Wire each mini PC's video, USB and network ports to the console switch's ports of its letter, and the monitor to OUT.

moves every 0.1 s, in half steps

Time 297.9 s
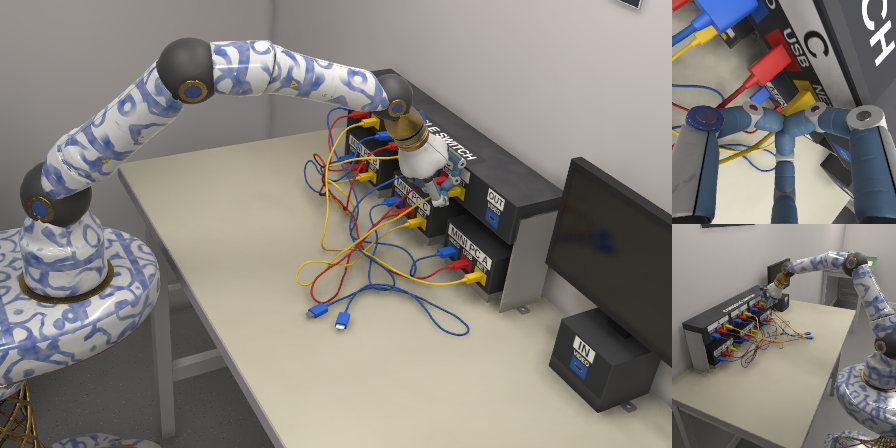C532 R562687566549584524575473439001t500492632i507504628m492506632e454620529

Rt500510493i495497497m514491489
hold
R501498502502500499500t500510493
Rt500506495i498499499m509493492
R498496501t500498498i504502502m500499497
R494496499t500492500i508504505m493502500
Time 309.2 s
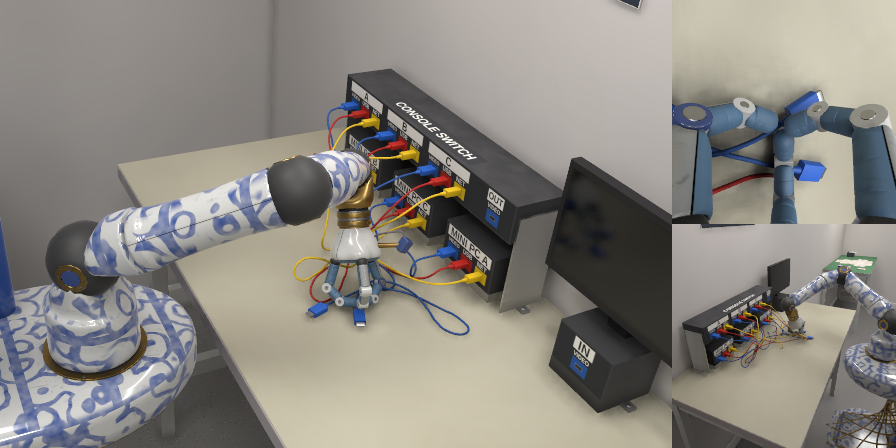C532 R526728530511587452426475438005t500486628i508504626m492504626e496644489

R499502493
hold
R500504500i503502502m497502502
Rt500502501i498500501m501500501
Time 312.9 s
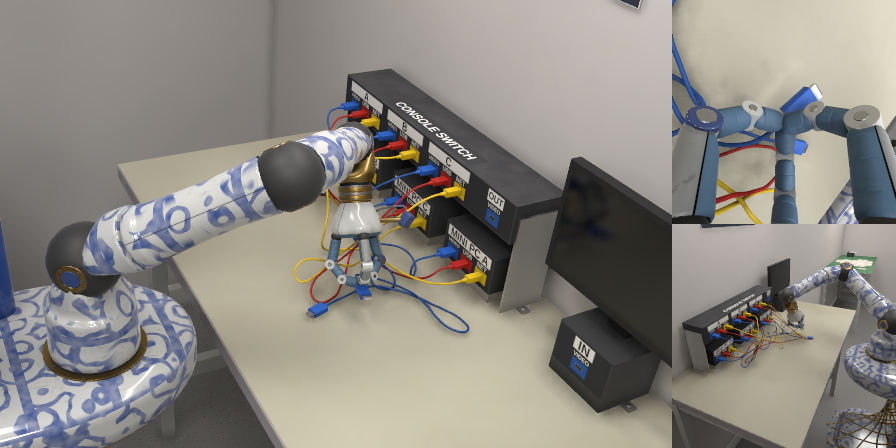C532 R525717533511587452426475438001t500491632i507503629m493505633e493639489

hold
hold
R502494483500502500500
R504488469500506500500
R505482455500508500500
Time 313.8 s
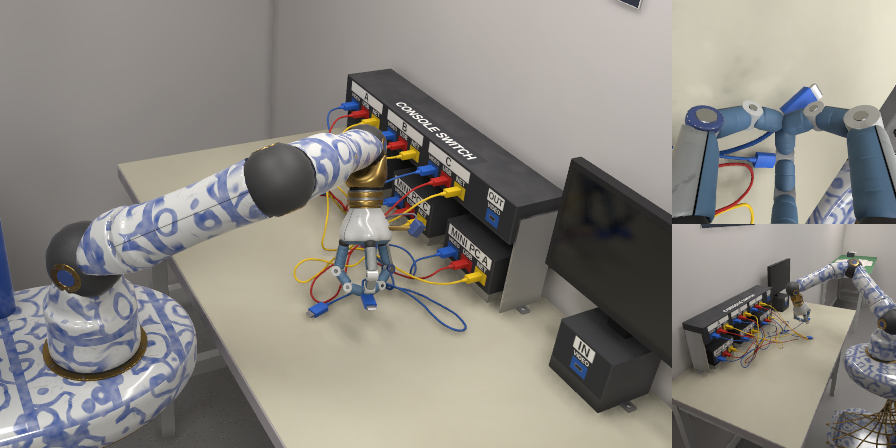C532 R527711518507587451420475445001t500491632i507503629m493505633e489635479

R508478445498510501500
R508478445500510500500
R508478445500510500500
R506478447499510498500e483492465
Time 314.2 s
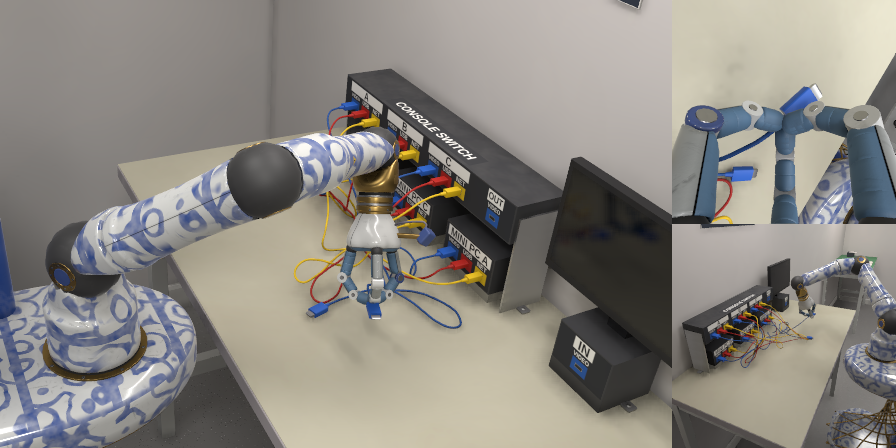C532 R529707507503587451416475451001t500491632i507503629m493505633e485631472

R506478447497510500500
R506482452498510501500
R506486462500508500500
R502492480
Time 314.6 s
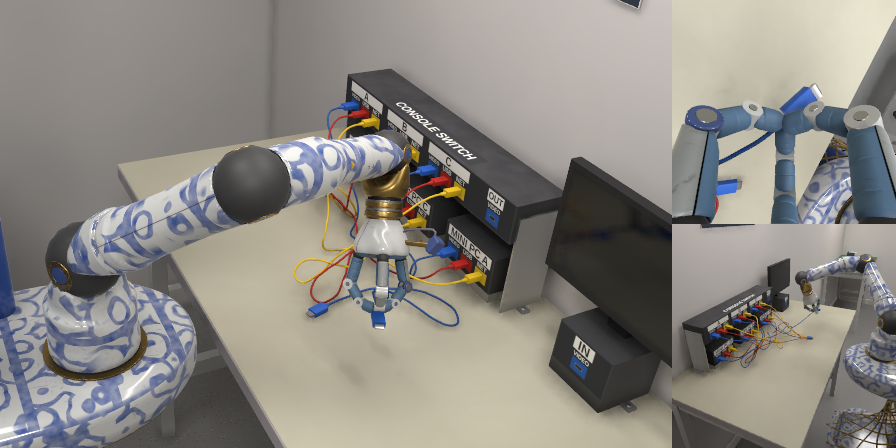C532 R530703497499587450413475457001t500491632i507503629m493505633e482630466

hold
R500500500
hold
R502498499
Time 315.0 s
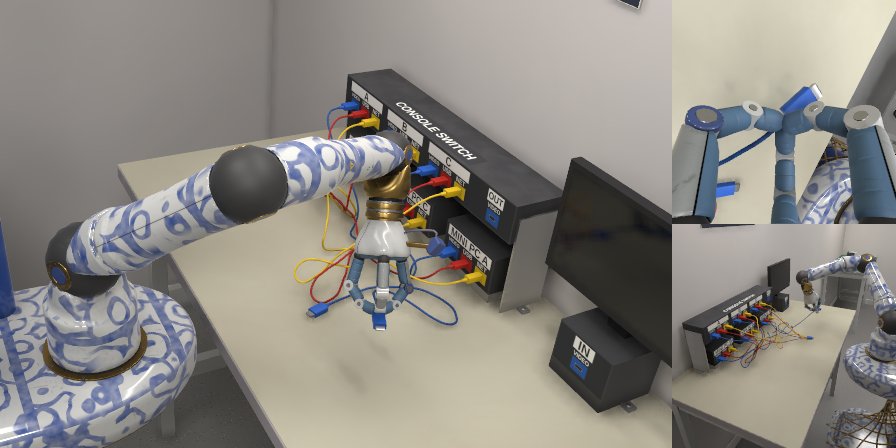C532 R530702496499587450413475458001t500491632i507503629m493505633e481630465

R501488492503504500500
R504480479504508499500
R510478451510516500500
R514478425514526499500
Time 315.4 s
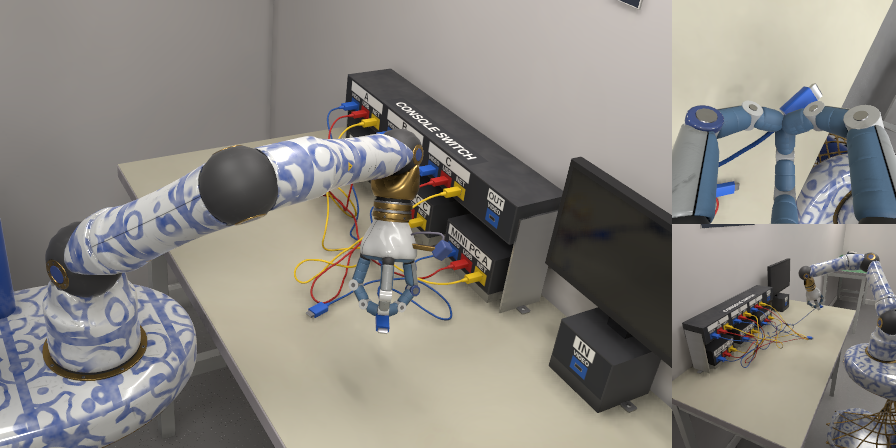C532 R531699489495589455409477464001t500491632i507503629m493505633e479628462

R518480404519532498500e467504439
R521480394519538495500e467510436
R524480392521550494500e472514446
R524480399518560494500e479514461
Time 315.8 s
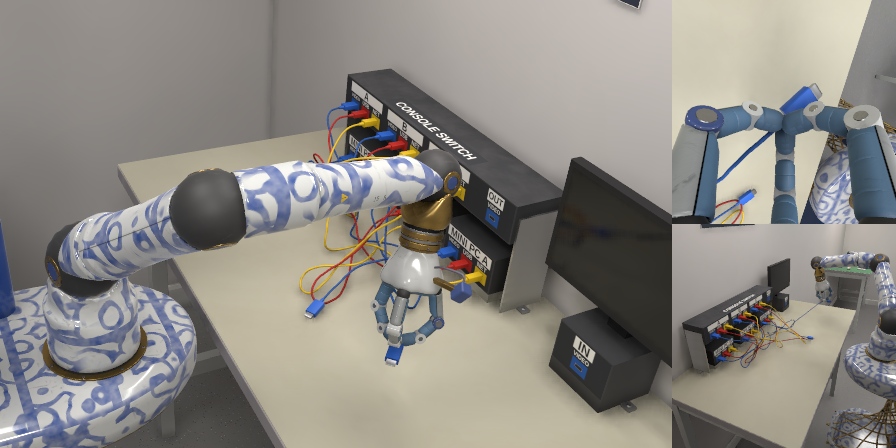C532 R535695468487595472402484492001t500491632i507503629m493505633e472630450

R523484426511568494500e498516481
R519488457503572495500e513514500
R516494488499576498500e525514516
R513498510495576504500e533516525
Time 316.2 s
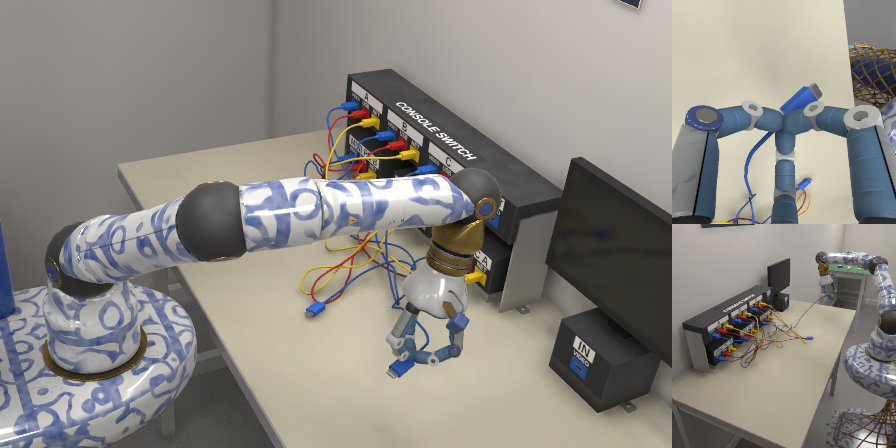C532 R539693460477596485411486544001t500491632i507503629m493505633e474633449

R513498523495576507500t500508494i494497496m512492490e535508538
R512500528496576508500t500509494i493496495m513491489e534506539
R511498530497576510500t500510493i491496494m514490488e529514533
R510500528499576508500e525520519
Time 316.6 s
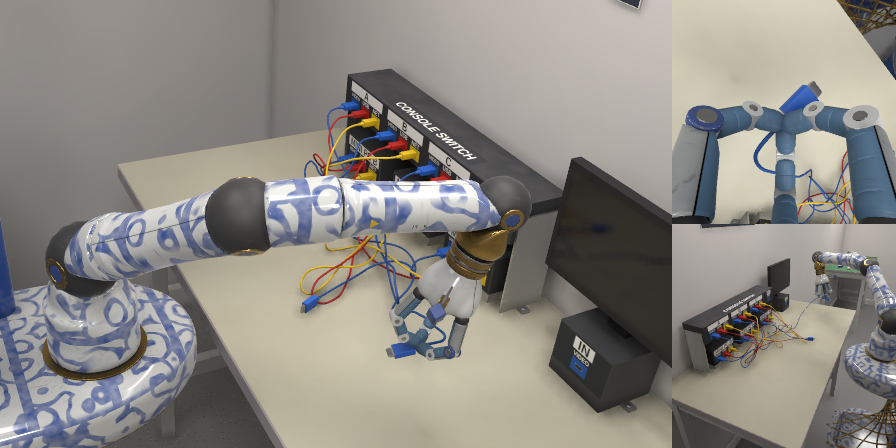C532 R541692467466594499450483585000t500491632i506503629m493506633e481636456

R510500528499576508500t500510493
R510500528502576509500
R510500528503576508500
R511502524503576508500
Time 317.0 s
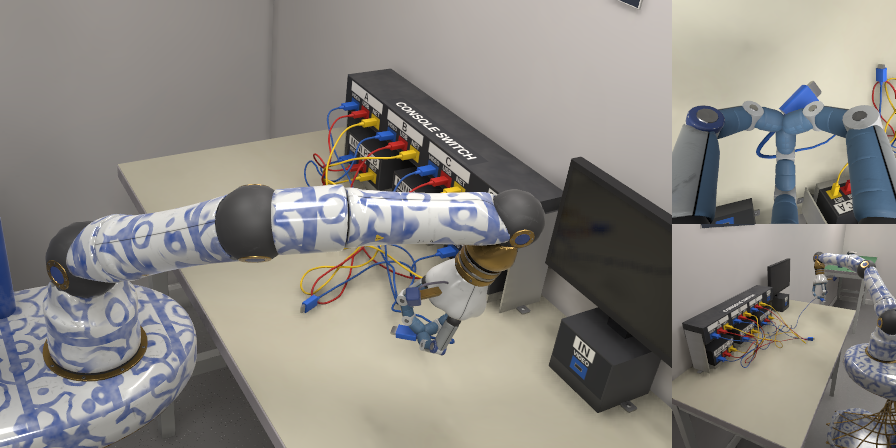C532 R543693473466592519503481598000t500491633i506503629m494506633e484639457

R517504522505578506500
R522508518507576505500
R530512512507576505500
R536514507507576505500e484502474
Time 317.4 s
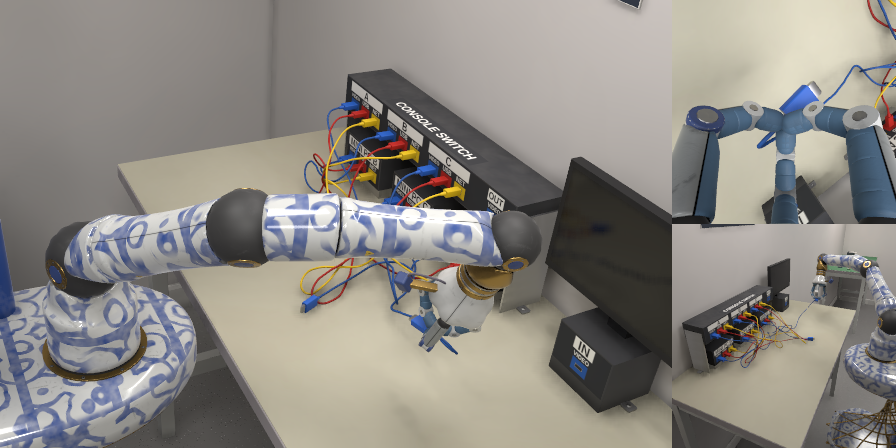C532 R549695477478590539556479580000t500491633i506503629m494506633e482638454

R545518502505578503500e486502476
R550522499505578503500
R553526496507576502500
R557526495506576501500
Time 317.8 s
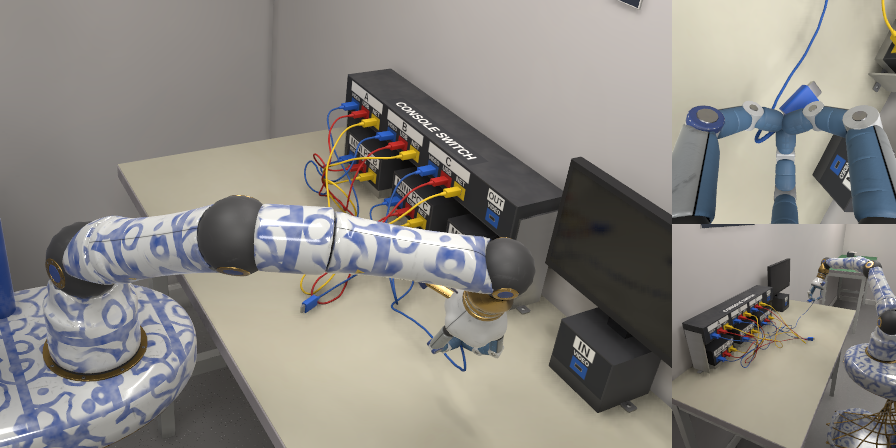C532 R560699478500587549590479537000t500491633i506503629m494506633e479639450

R559526494504576499500
R557526495504578499500
R557526495506578498500
R559526497506576498500
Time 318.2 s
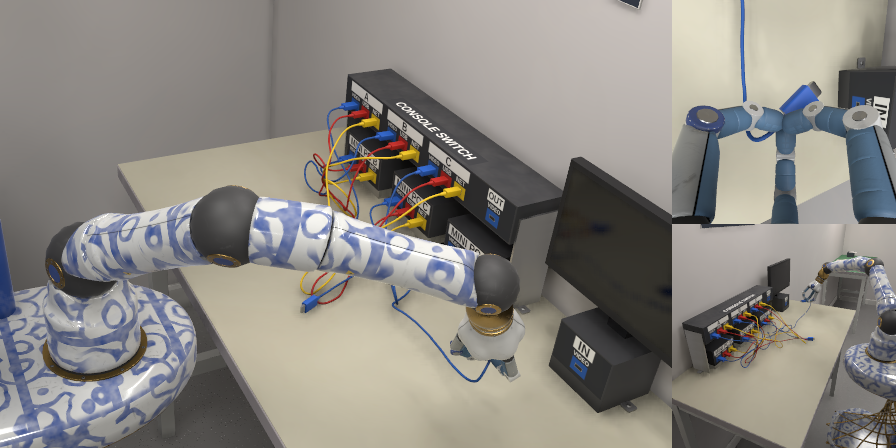C532 R574705477527586544596479482000t500491633i506503629m494506633e477636451

R558528500505572496500
R559528504503564495500
R556526509502550496500
R555528515500534497500e531516529
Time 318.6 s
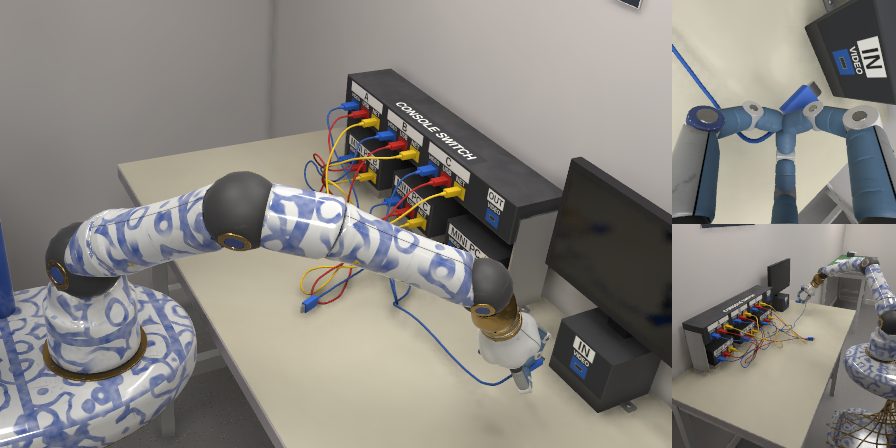C532 R586711478544584532580479444000t500491633i506503629m494506633e480634457

R553530522499518498500
R550528524499508498500
R543524525
R533518520t500509494i493497495m513491489
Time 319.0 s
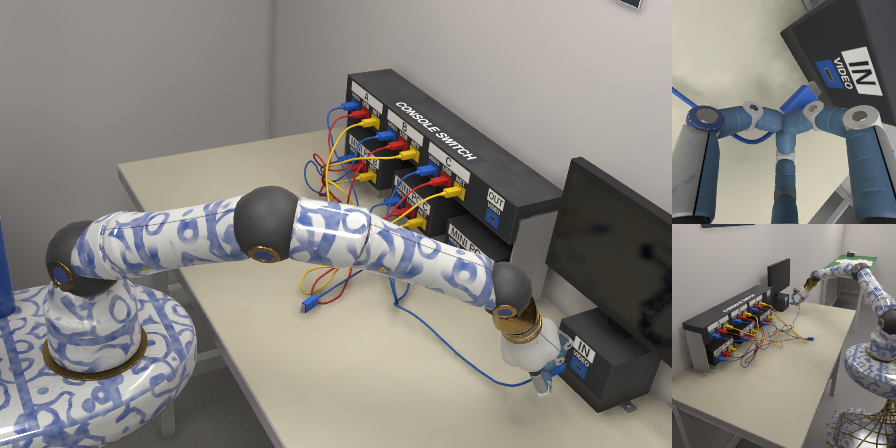C532 R596717482546584529577479439000t500491633i506503629m494506633e488642462

R520512512t500508495i495498497m511492491
hold
hold
hold
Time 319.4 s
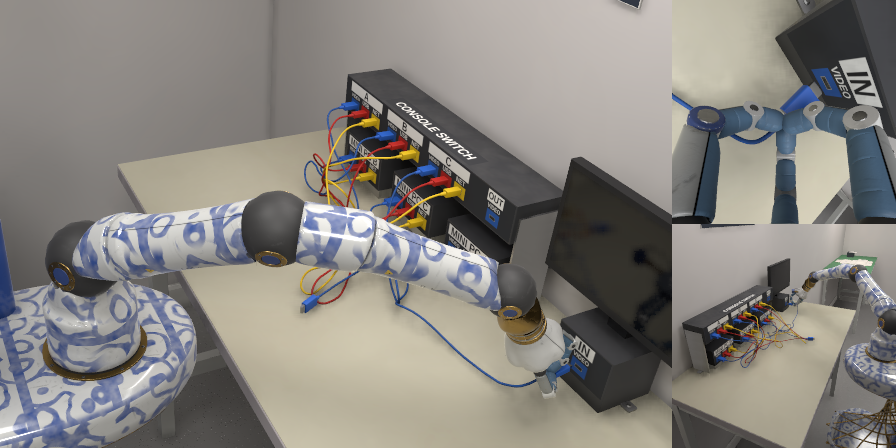C532 R598718483546584529577479439000t500492633i506503630m494506634e491644464

hold
hold
R502498499
hold
R500498500
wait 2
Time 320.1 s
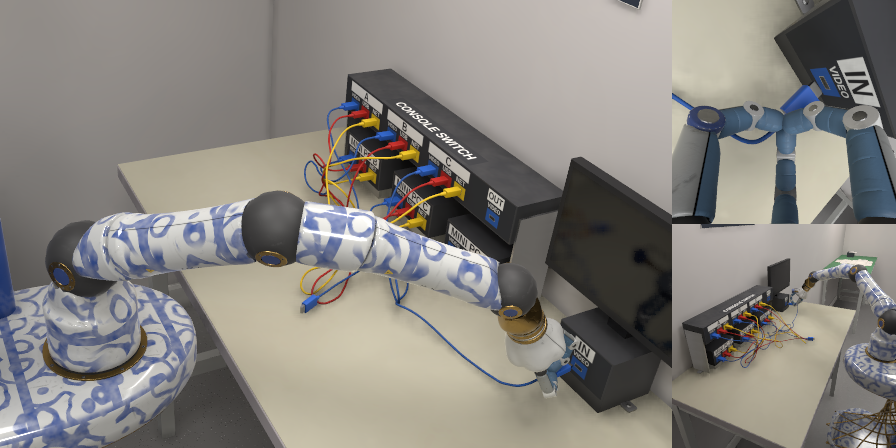C532 R598717483546584529577479439000t500492633i507503630m494506634e491644464

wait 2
R504502499
R506506498
R507508499
R508506501
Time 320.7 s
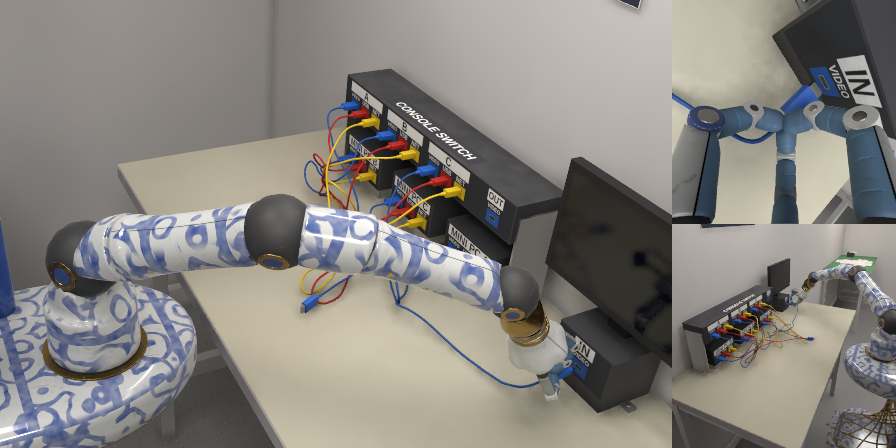C532 R599718483546584529577479439000t500492633i507503630m494506634e491646464

R510504500
R511504501
R510504503
R510504503502502499500
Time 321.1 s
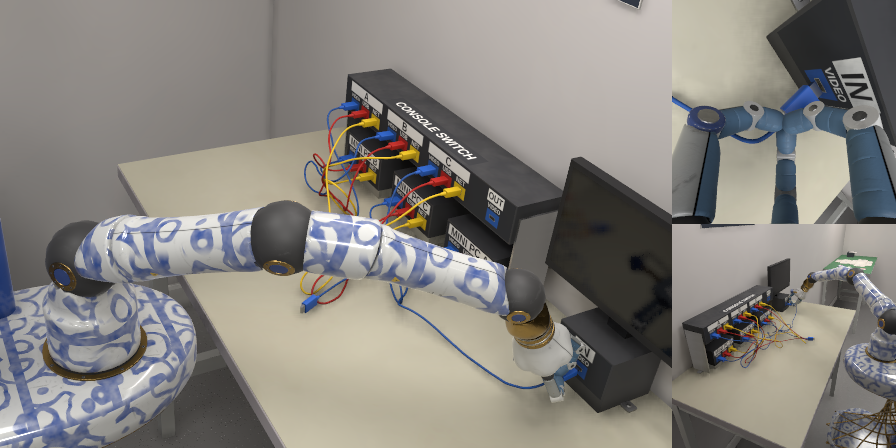C532 R601719483546584529577479440000t500492633i507503630m494506634e493649466

R508500504503504500500
R508496507501508502500
R507496509502510503500t500508494i493497496m512491490
R509496511504510502500t500509494i492496495m513490489
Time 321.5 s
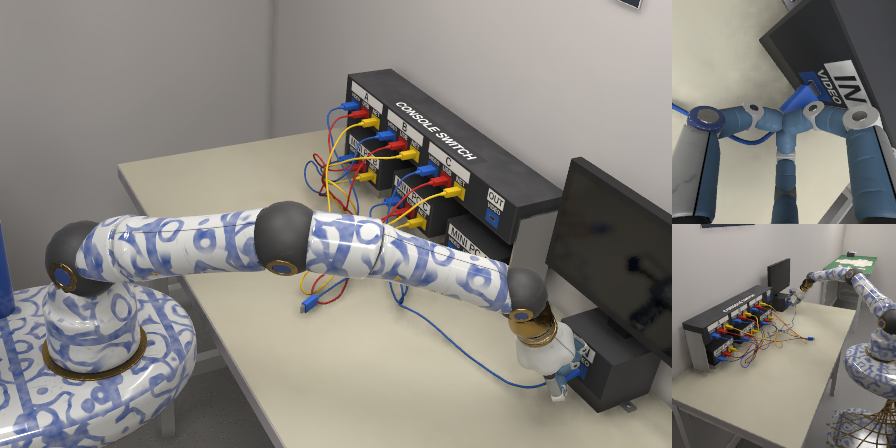C532 R603719484546584528574481435000t500492633i506503630m493506634e494650467

R512496511504508502500t500510492i491496493m514489487
R514498512503506500500t500511492i491495493m515489487
R516500510
R519500511
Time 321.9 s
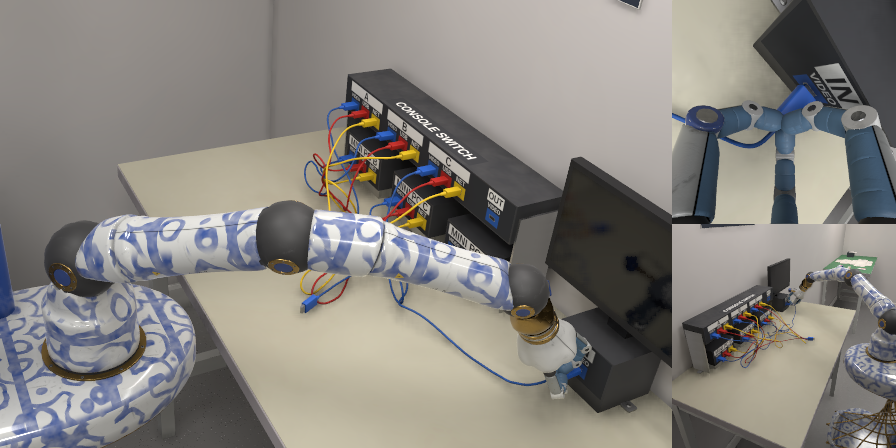C532 R603719484547584527571483432000t500491633i506502630m493505634e495650468

R521502514
R522504515
R523500513
R527502512
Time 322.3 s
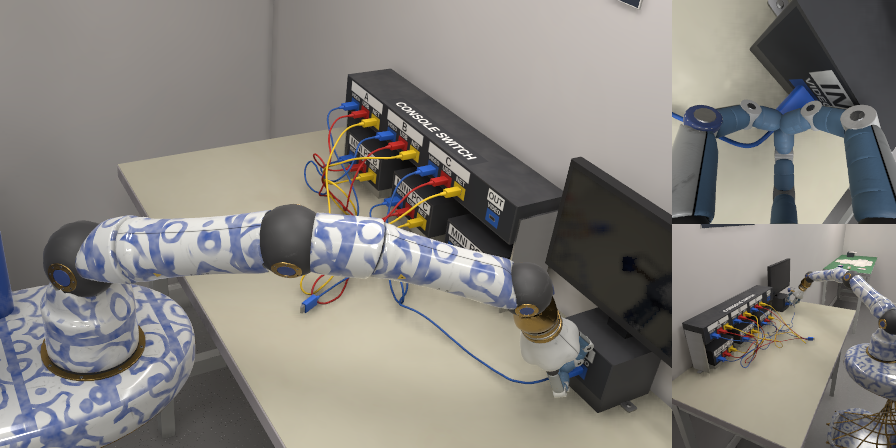C532 R605719485546584528571483432000t500489633i506501629m493504633e496653470

R504504502500500500500
R501504504
R504504505
hold
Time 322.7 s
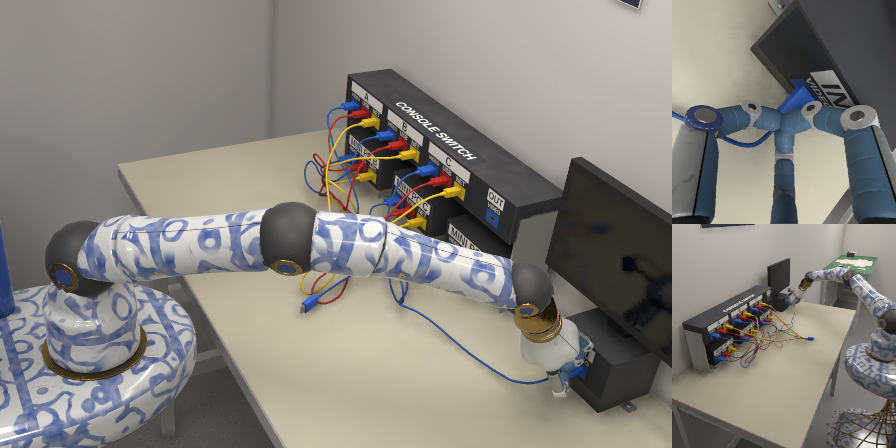C532 R604719485546584528571483432000t500490633i506502630m493504634e496651469

hold
hold
R505502506499500498500
R502502506t500508494i495499496m511493490
R497502502t500500497i502503500m501499495
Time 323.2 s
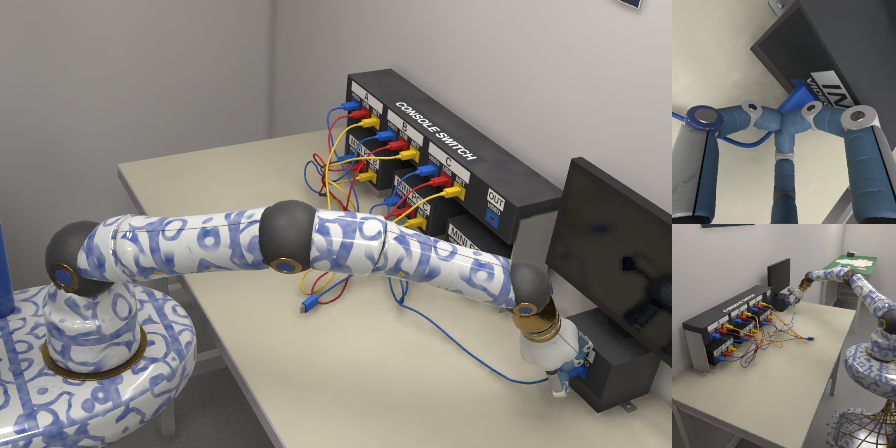C532 R604719485547584527571482432000t500490633i506502630m493505634e495651469

R492498499t500493499i508506502m493503498
R480488491t500492500i509506503m492504499
R469476484m491503501
R455462475m495502501
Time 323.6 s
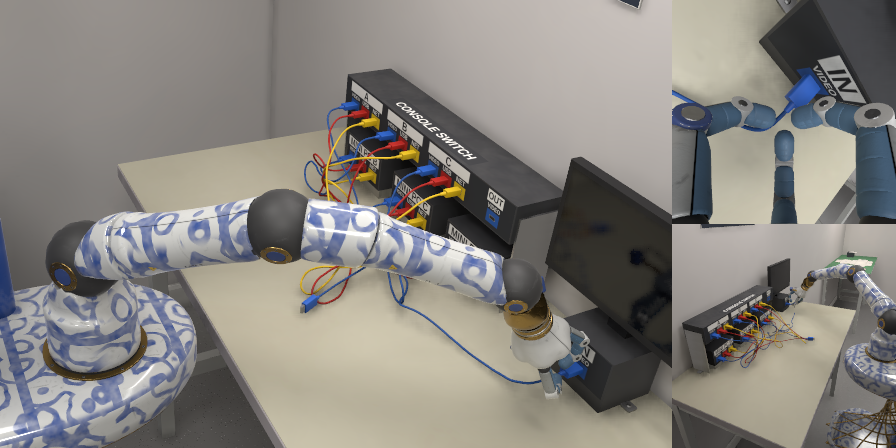C532 R599716483547584527571482432017t500483632i514508632m485509632e492645467

R442452475501494502500m499500501
R431454491500470503500
R427464512497444502500m501500500
R430478530494424505500
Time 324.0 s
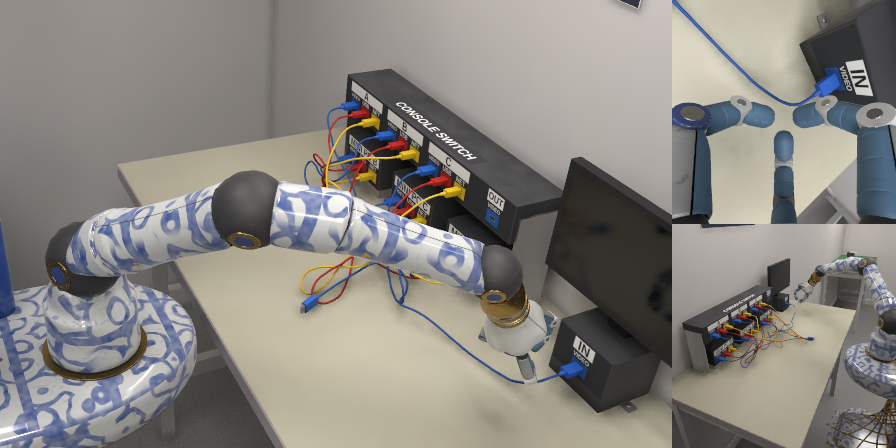C532 R585707483538585537587481454019t500482632i515508632m485509633e483635459

R432484543494414505500
R436488551494412505500
R434488552494410502500
R433488553494410502500e522524511
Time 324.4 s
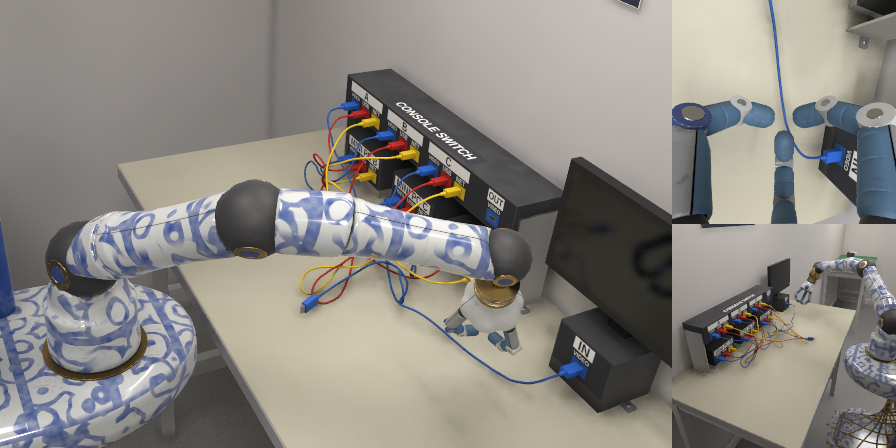C532 R570704493509588547597482516018t500482632i515508632m485509633e484638458

R434490552493410501500
R434490552493410501500
R434488555494410499500
R432488556495408497500
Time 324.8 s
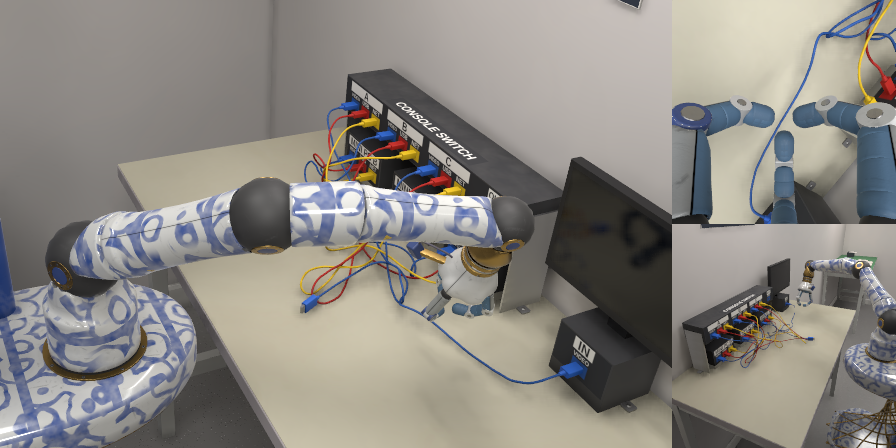C532 R555702504481590539567483572018t500482632i515508632m485509633e487639463

R431490555495410497500
R432488556495410497500
R434488555496412495500e503486533
R431488555498412494500e498484527
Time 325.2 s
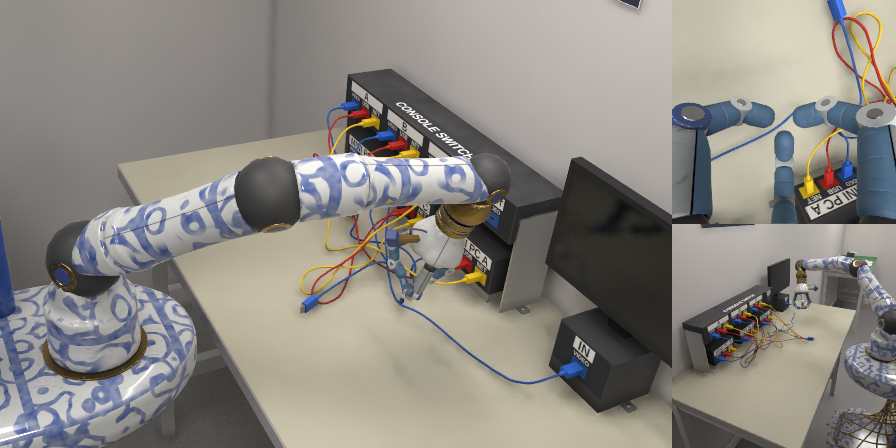C532 R540700515466592518508484598018t500482632i515508632m485509633e488636470

R430488553499412496500
R431486555499412496500
R429488556501412494500
R430488553503412495500
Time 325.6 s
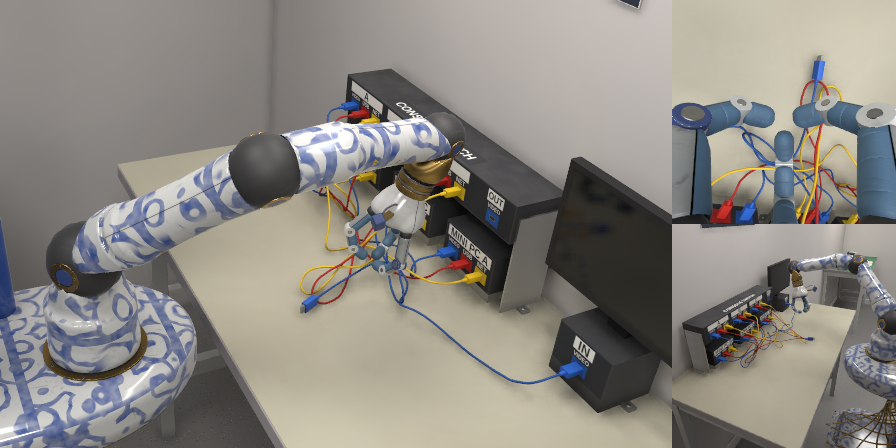C532 R526697526466594495446485583018t500482632i515508632m485509633e486630476

R430488553505412496500e489478522
R434494552503416498500e493486521
R443504550503424498500e498492520
R467528539503446498500
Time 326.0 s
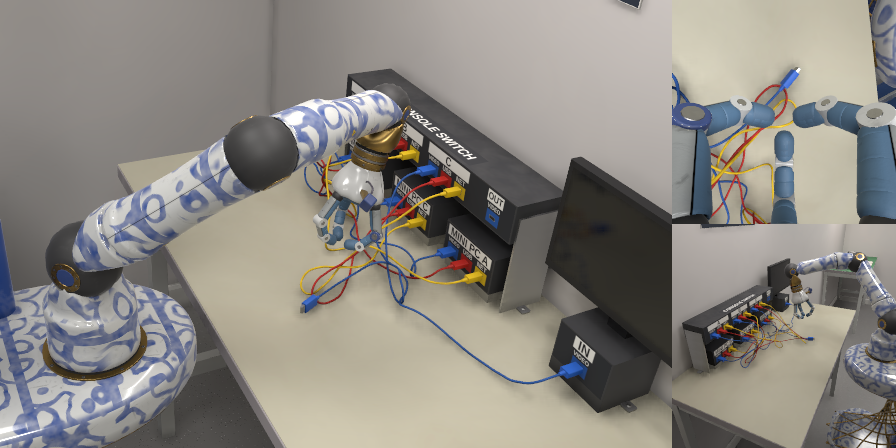C532 R513697536476595480409486539018t500482632i515508632m485509633e484627481

R493552526503466500500
R510558515503486500500
R515548509
R508524504500500500500
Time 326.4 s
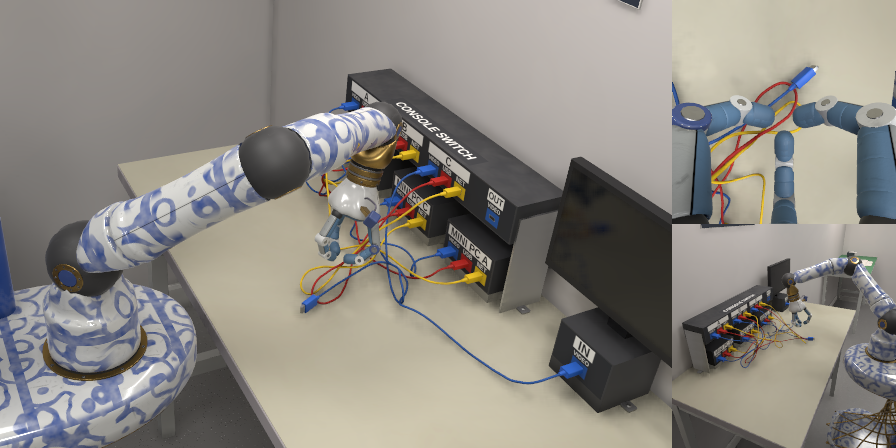C532 R515708539478595478406485529018t500482632i515508632m485509633e488631484

R503508500500500500500
R500500500
hold
R499500498t500497500i503502500m497501500
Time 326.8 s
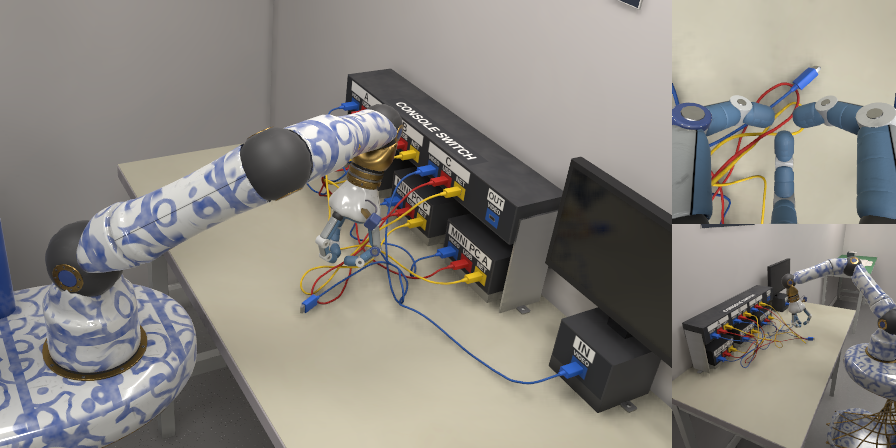C532 R515708539478595478405485529019t500482632i515508632m485509633e488632484

R489508493497498502500t500492500i508505500m492504500
R478516489495494507500t500492500m492504500
R469522484492492509500
R465526479489492512500
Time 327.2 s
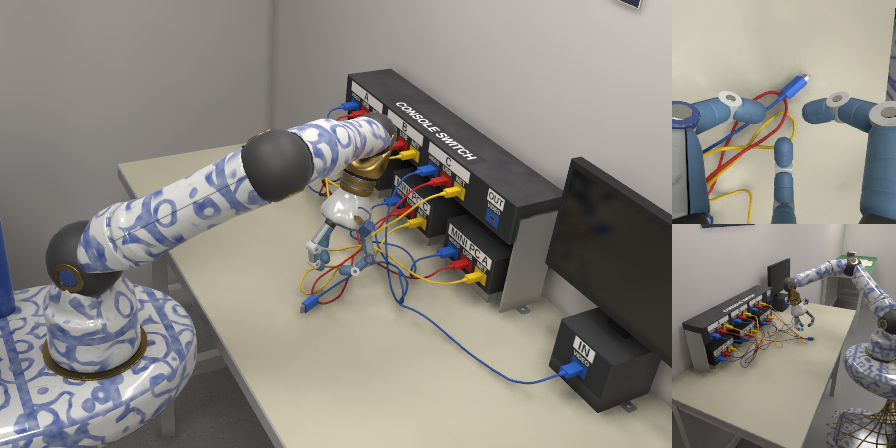C532 R510712536475593473405482526035t500474632i522513632m477513633e489632484

R461530477489490512500
R461530477489490512500e509514498
R464528477489492509500e510516500
R469528481491492507500
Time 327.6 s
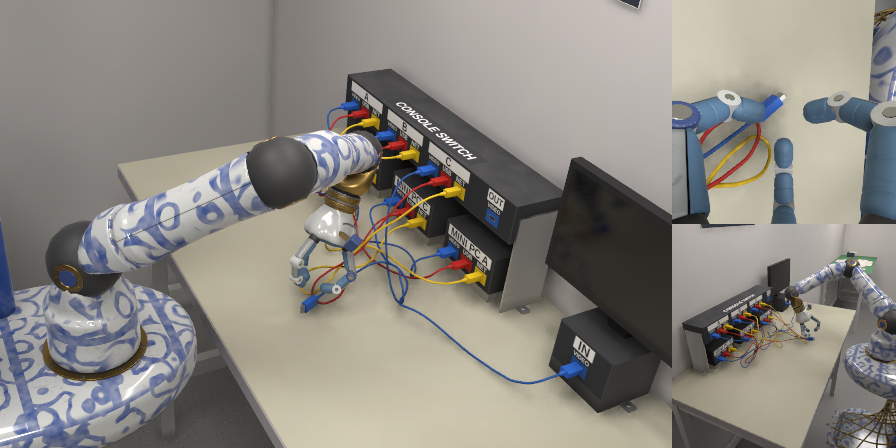C532 R502718531470588464405477521037t500474632i523513632m477513633e490635484

R477528487494494505500
R488526494497498502500
R493522498498500501500
R493516501
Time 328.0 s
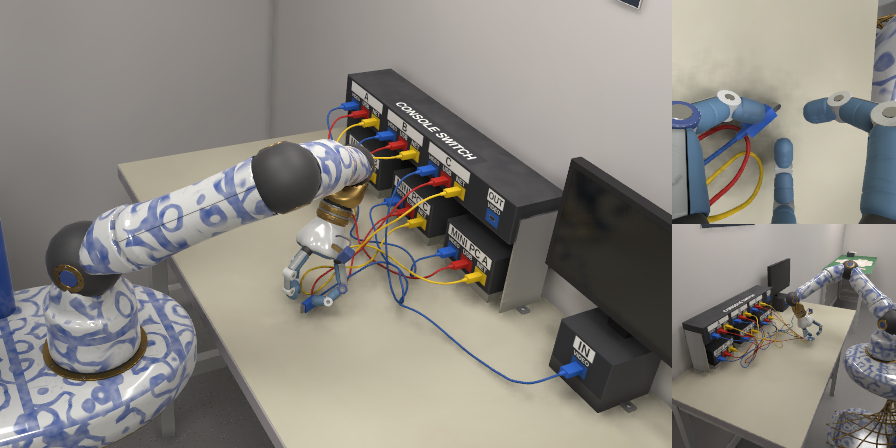C532 R499723530469587461405475520037t500474632i523513632m477513633e492637484

R491508505
R489502509
R487498510
R487498510
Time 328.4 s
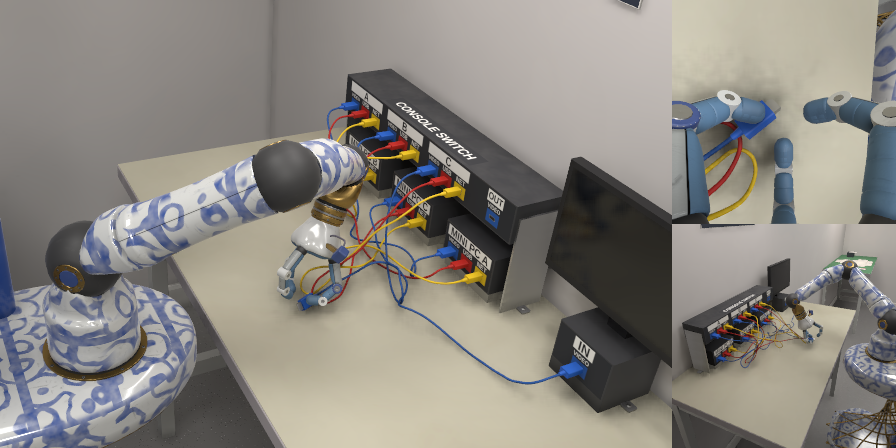C532 R497724531469587461405475520037t500474632i523513632m477513633e492637485

R487498510
R487498510
R492494506
R500490500
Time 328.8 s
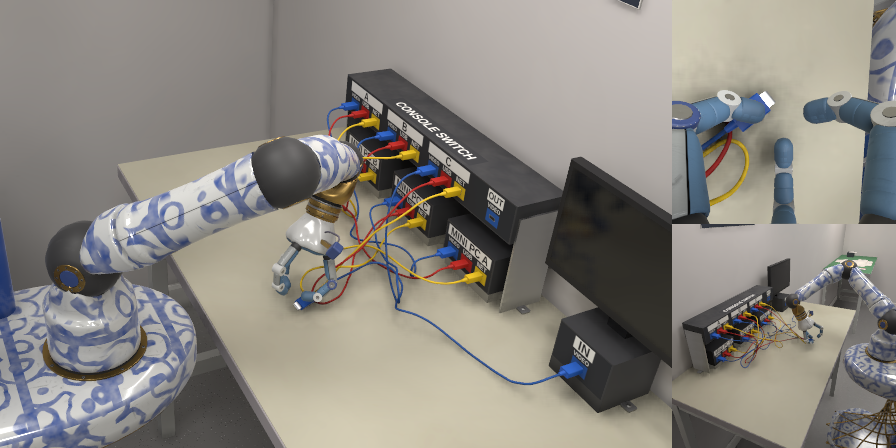C532 R495723533469587461405475520037t500474632i523513632m477513633e492636487

R511490491
R517494486
R513498490
R505500496
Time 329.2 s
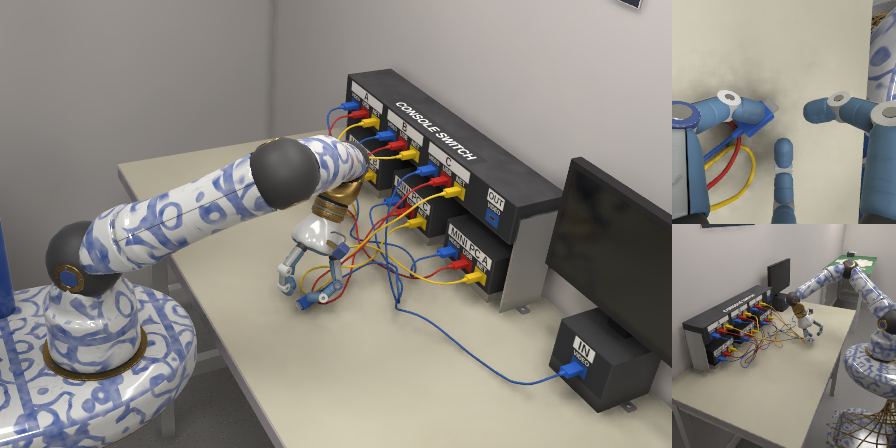C532 R497722531469587461405475520037t500474632i523513632m477513633e491636485

hold
hold
hold
hold
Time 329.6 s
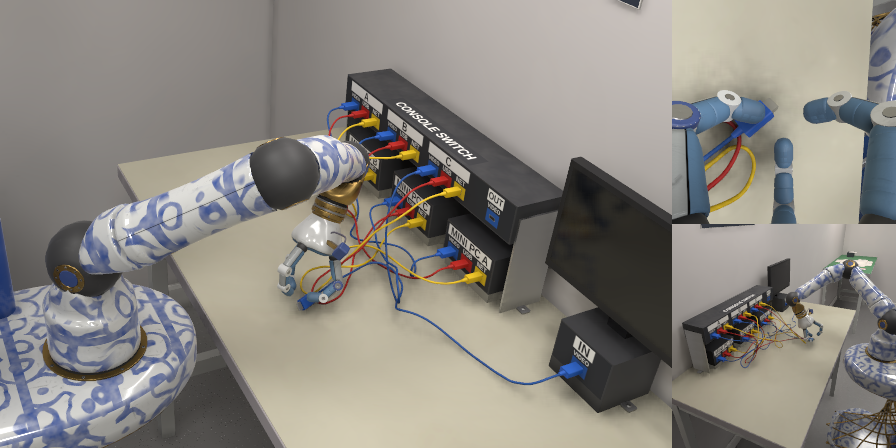C532 R497722531469587461405475520037t500474632i523513632m477513633e491636485

hold
hold
hold
hold
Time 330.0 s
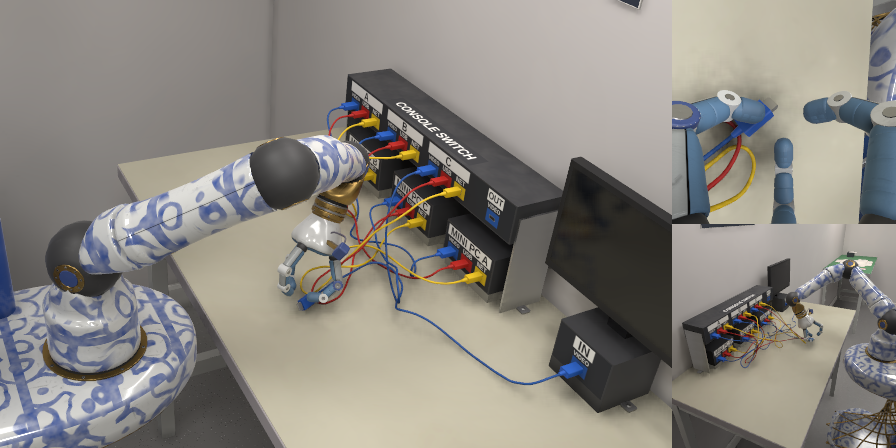C532 R497722531469587461405475520037t500474632i523513632m477513633e491636485

hold
R508504497500504500500t500499500
R516510495500508500500
R515516496
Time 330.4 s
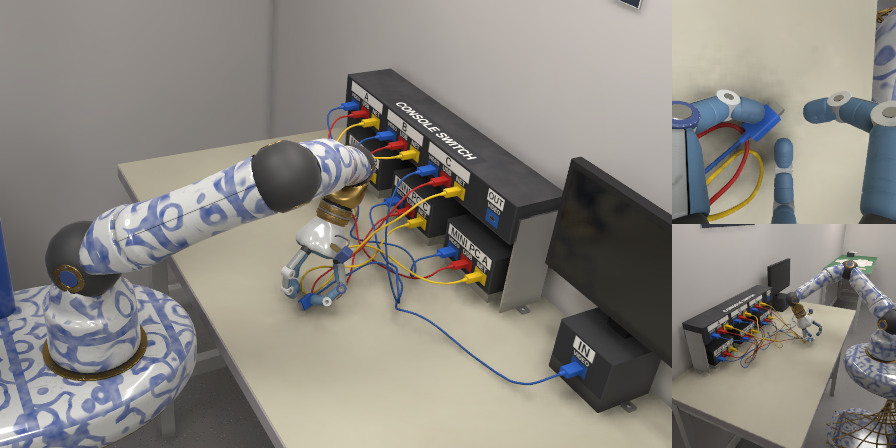C532 R499724530468587462406475523037t500473632i523513632m477513633e492637485

R508520497500504500500
R502522499
R500520500
R500512500
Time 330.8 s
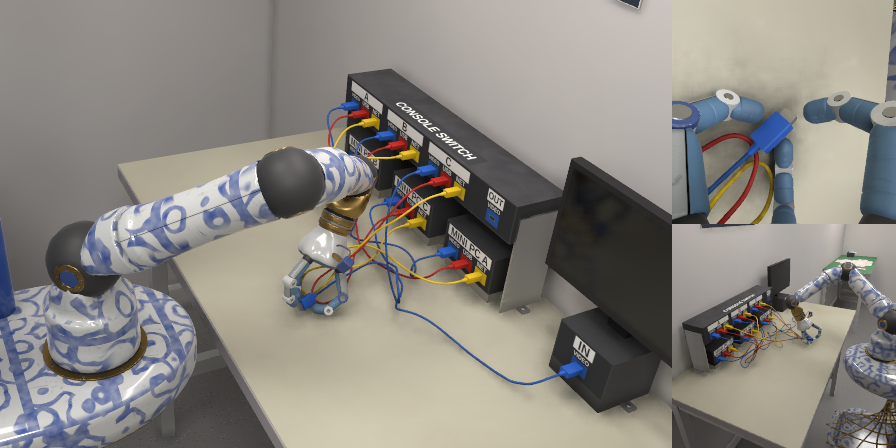C532 R500728530467587463406475524037t500473632i523513632m477513632e493639485

hold
Rt500503500i498499500m502499500
Rt500505500i496498500m504498500
hold
Ri496498500m504497500
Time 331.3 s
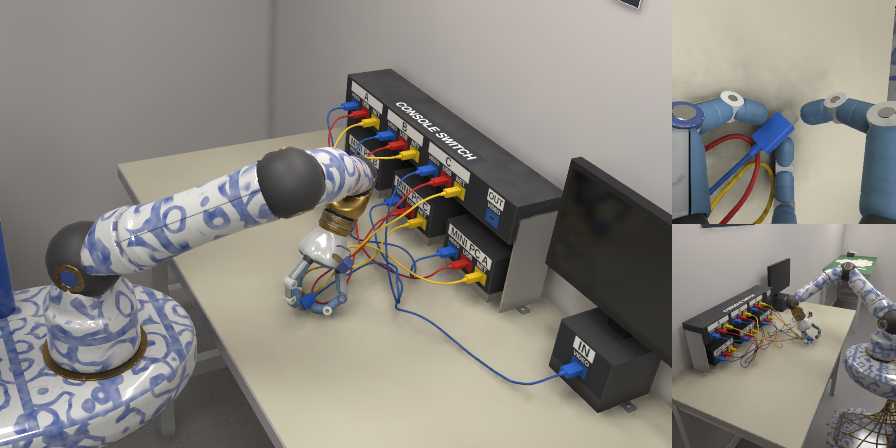C532 R500728530468587463406476524030t500477632i520512632m480512632e493639485

Rt500503500i496498500m504497500
Ri496498500m504497500
Rt500503500i496497500m504498500
Rt500504500i496497500m504498500
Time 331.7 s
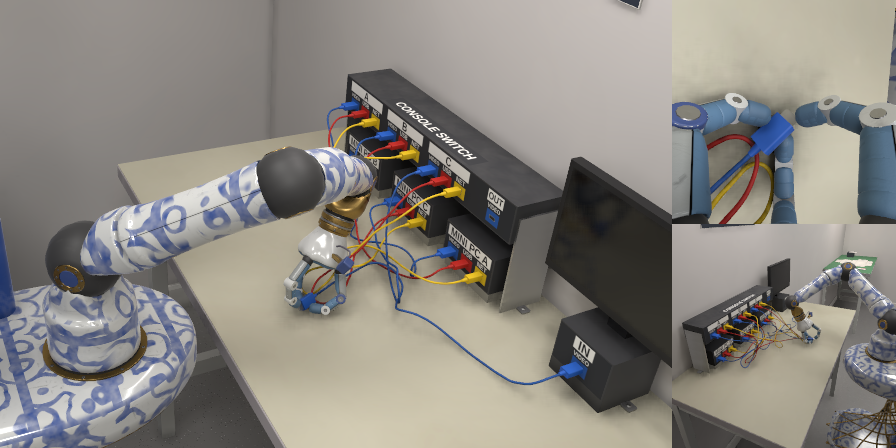C532 R500728530468587463406475524022t500479632i516510632m485509632e493639485

Ri501500500m504498500
Rt500499500m504498500
Rt500500499i497498498m502499498
Rt500503498i492496496m503498497
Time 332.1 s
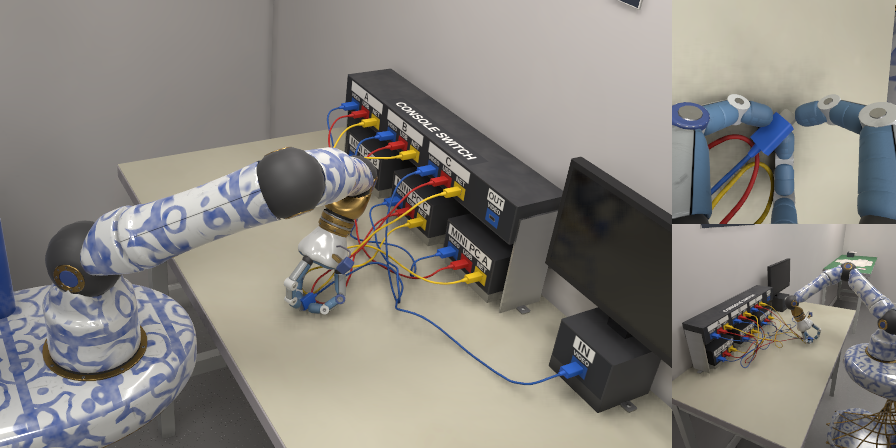C532 R500728530467587463406475524019t500480632i517509632m488507632e493640485

R500498500t500505498m504497496
R498492497t500503499i496498499m502499499
R493486491
R488488479i499499500m502498499e493490478
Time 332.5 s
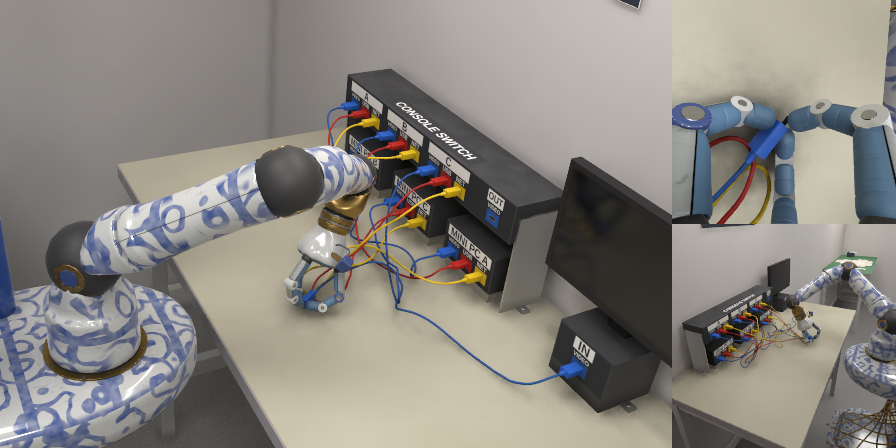C532 R499727529468587463406475524011t500483631i511506631m490506630e492638484

R485494468t500502499i498499499
R482498461i497498498m503497498
R480498455t500504498i496498498m504497498
R481498454
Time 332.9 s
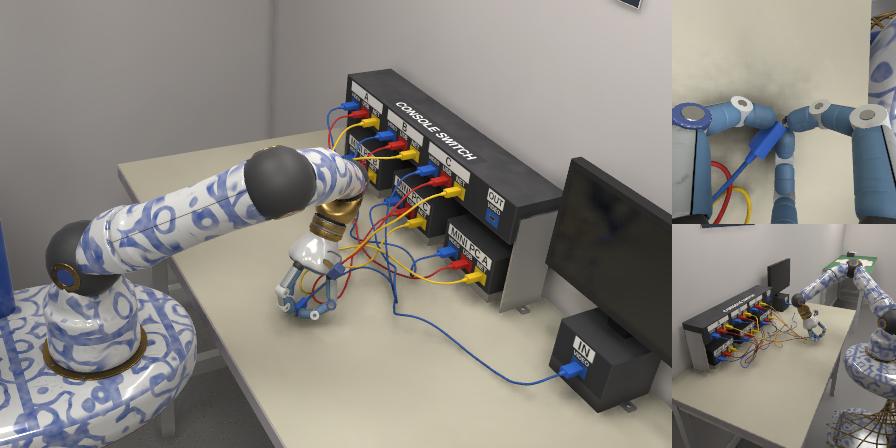C532 R495726521468587463406475524010t500483631i510506630m491506630e489635477

R481500457498498501500t500505498m504496498
R482502458i498498500
R483502462t500505498m503495498
R486508473
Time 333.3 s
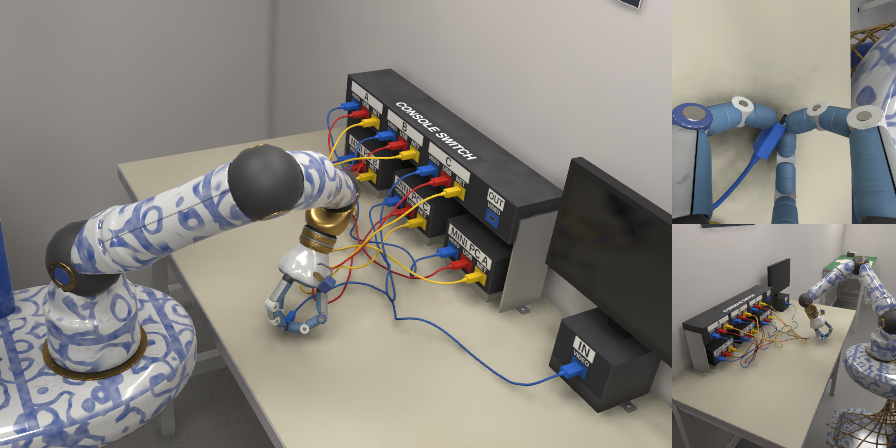C532 R491726513468587462406475523008t500484632i508505630m492507631e485632471

R490512485
R495508494i499498499m502494497
hold
Rt500506497i498497498m503493496
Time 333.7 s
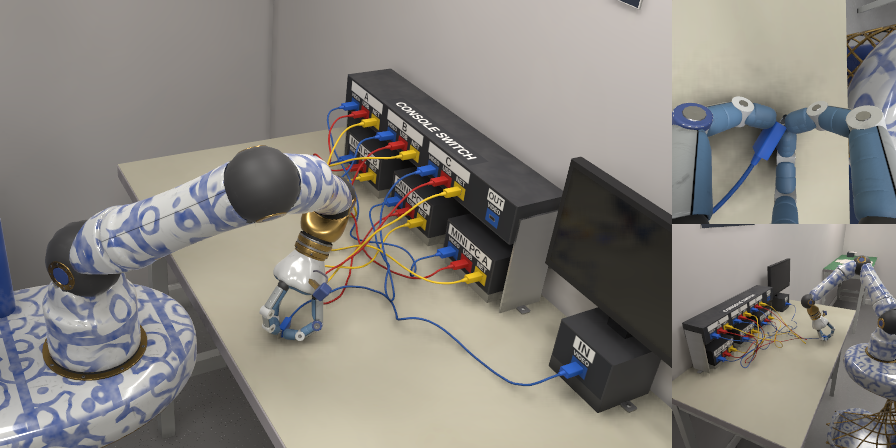C532 R490728511468587462406475523008t500484632i508505631m492507631e485632470

R500502500m503492495
Rt500507496i497497497m505493495
Rt500503498i499498499m502496498
R500500500t500499500i500500501m500500501
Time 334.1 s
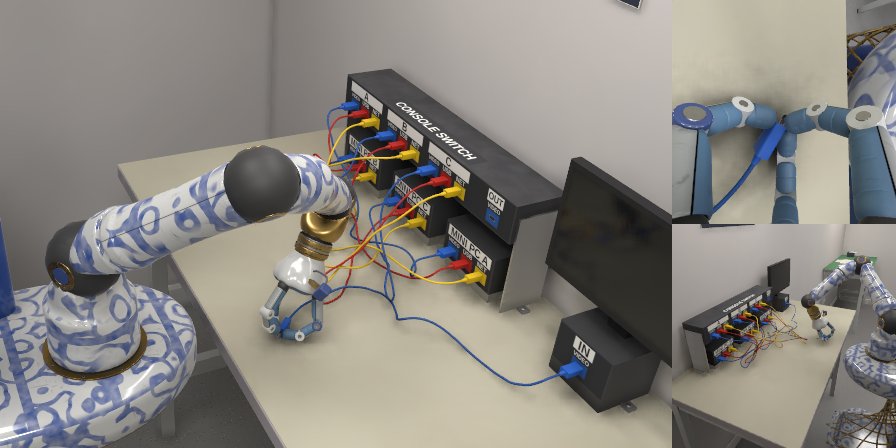C532 R490728510468587462406475523007t500484632i508505630m493507631e485632470

R500498500i501501500m499500500
Rt500498500i502501500m498501500
R500494500t500498500i503501500m497501500e499502493
R500486500t500499500i501500500m499500500
